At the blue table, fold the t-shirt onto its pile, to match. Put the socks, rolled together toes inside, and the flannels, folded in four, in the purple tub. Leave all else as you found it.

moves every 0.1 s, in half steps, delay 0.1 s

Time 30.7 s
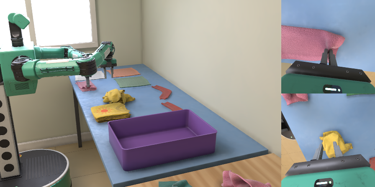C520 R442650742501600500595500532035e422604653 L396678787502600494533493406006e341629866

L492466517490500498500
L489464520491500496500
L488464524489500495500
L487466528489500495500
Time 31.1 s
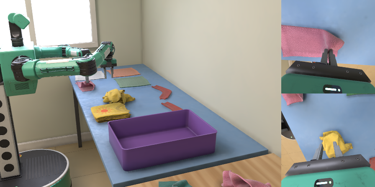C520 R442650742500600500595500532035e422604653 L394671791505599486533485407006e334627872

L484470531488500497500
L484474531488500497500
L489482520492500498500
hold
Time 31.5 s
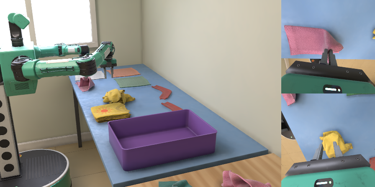C520 R442650743501600500595499532035e422604653 L391665797507597478532477408006e325626877

hold
hold
hold
hold
L503504488504500499500
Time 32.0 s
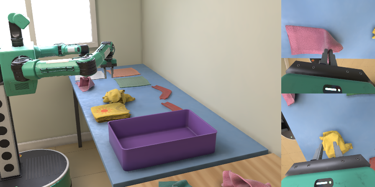C520 R442650743500600500595500532035e422604653 L391665797507597479532478408006e325626877

L510512476510500502500
L514518466514500503500
L515524464516500504500e557498466
L512528466516500504500
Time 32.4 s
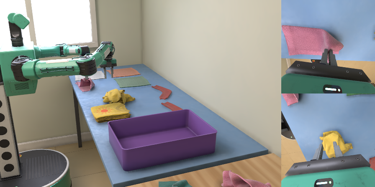C520 R442650743501600500595500532035e422604653 L394669792505599486533485407006e335626871

L510534467516500504500
L508538473514500503500
L508538477509500504500
L506534483507500504500
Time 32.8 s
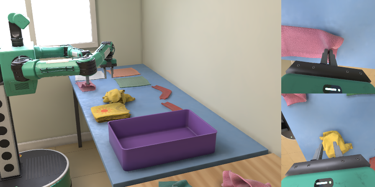C520 R442650742501600500595500532035e422604653 L397677786502600497533496406006e344628864

L503528488506500501500
L499516494
hold
hold
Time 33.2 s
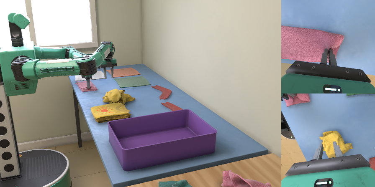C520 R442650742501600500595500532035e422604653 L397682784500600500533500406006e346630862

hold
hold
L499498498500500500506
L499498496500500500518
L501496496
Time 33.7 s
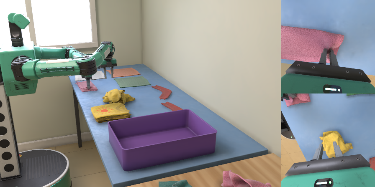C520 R442650742501600500595500532035e422604653 L397682783500600500533500406024e347630862

L501496496500500500511
L499496494
L499496494502500500508
L499494494506500501500
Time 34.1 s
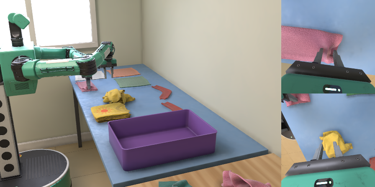C520 R442650742501600500595500532035e422604653 L398681782500600500533500405043e348630861

L501490494508500502508
L501486494509500504500
L499482494511500505507
L499480494512500503500
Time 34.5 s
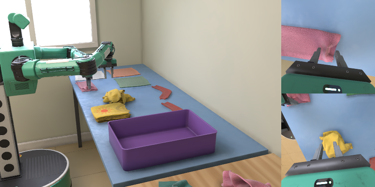C520 R442650742501600500595500532035e422604653 L398679781497600507533508406058e352627857

L499480494510500502500
L499486496
hold
hold
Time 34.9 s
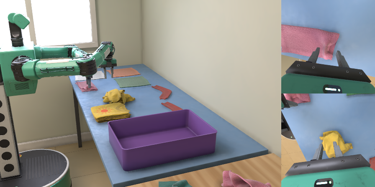C520 R442650742501600500595500532035e422604653 L398676780496599512533512406058e355625855

hold
L498510501
L495522503
L493526502
L493524502
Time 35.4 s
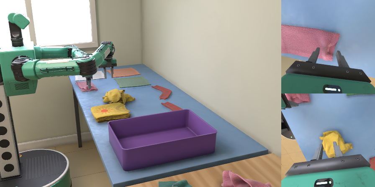C520 R442650742501600500595500532035e422604653 L398680781496599512533512406058e354627855

L496514501e500502498
hold
hold
hold
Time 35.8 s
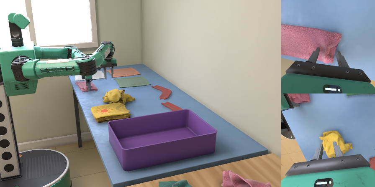C520 R442650742501600500595500532035e422604653 L398682781496599512533512406058e354627856

L500500500
L500502502
L498506501
L498506501
L498506500
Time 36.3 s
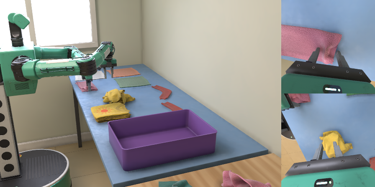C520 R442650742501600500595500532035e422604653 L398683781496599512532512406058e353628856

L498506500
L496506499
L496506501
L498506501
